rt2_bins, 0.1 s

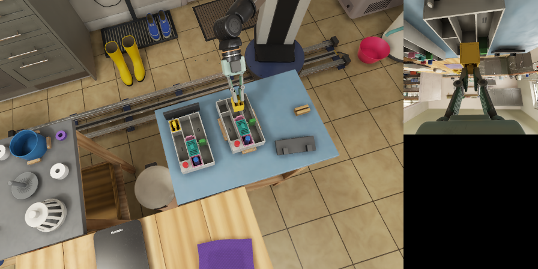R 771 -311 131, 75 21 -63, -26 96 0, 10. Base. Camera 1183 -360 882, -34 -9 -94, -7 100 -7

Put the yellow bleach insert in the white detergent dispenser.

0 127 122 125 128 128 131 254 128 128 128
